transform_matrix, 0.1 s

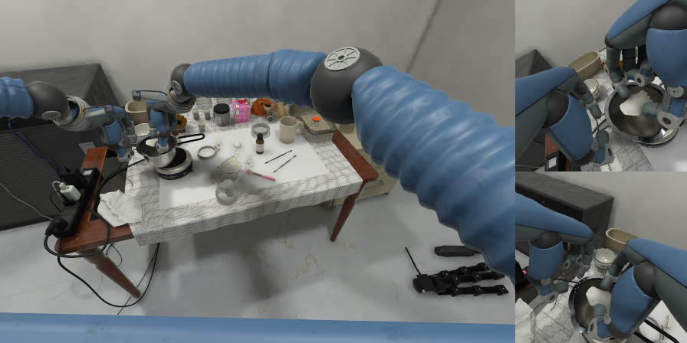R 752 374 152, -17 30 -94, 87 50 0, 21, tips 29 39 176, 32 101 178, 11 70 109, -19 66 97. L 732 463 131, 3 -14 -99, -98 -20 0, 17, tips 30 -44 176, 32 -102 178, 11 -72 102, -19 -69 90. Camera 102 8 669, 70 1 -71, 2 -100 0
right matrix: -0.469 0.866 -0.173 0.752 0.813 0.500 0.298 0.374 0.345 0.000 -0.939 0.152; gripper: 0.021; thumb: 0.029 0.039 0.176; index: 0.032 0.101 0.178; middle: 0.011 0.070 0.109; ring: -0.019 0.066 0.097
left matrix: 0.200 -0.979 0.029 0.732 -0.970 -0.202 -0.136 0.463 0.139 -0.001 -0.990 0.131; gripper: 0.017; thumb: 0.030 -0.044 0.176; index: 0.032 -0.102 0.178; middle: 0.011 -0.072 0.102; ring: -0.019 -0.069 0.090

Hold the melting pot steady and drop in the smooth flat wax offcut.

right matrix: -0.468 0.867 -0.172 0.752 0.814 0.499 0.298 0.374 0.344 -0.001 -0.939 0.152; gripper: 0.020; thumb: 0.029 0.038 0.176; index: 0.032 0.100 0.178
left gripper: 0.002; thumb: 0.031 -0.050 0.174; index: 0.032 -0.096 0.176; ring: -0.018 -0.069 0.090
